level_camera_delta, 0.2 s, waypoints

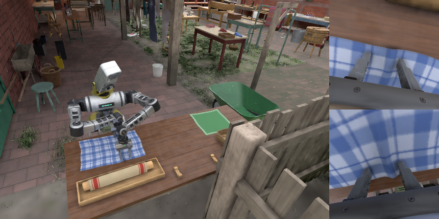R -320 1064 1215, -8 98 19, -93 0 -38, 54. L -228 1064 987, 8 98 -19, -93 0 -38, 54. Base. Camera 1079, 3 55 83, 100 -5 0

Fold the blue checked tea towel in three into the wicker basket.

R499503499500499501480 L500504501500499500480
